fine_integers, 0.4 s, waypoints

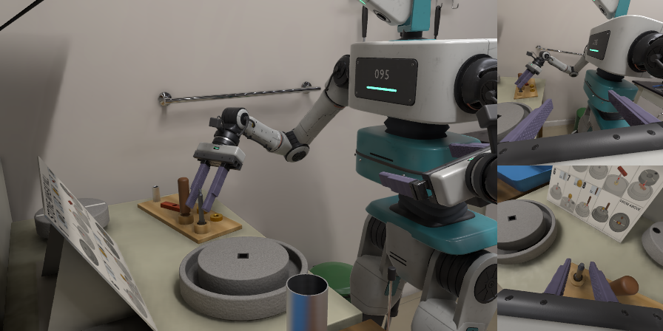R 530 -208 89, 56 37 -74, 55 -83 0, 42. L 247 236 264, -25 -95 -17, -93 19 30, 128. Base. Camera 808 795 476, -37 -89 -27, -92 39 -3
52977,-20813,8917,-26373,-7943,-10103,4212,24671,23557,26428,13107,-12398,7283,12800,0,0,0

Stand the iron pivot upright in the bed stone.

52987,-20778,8890,-26372,-7931,-10132,212,24654,23555,26434,13104,-12396,7287,12800,-6,-2,-3
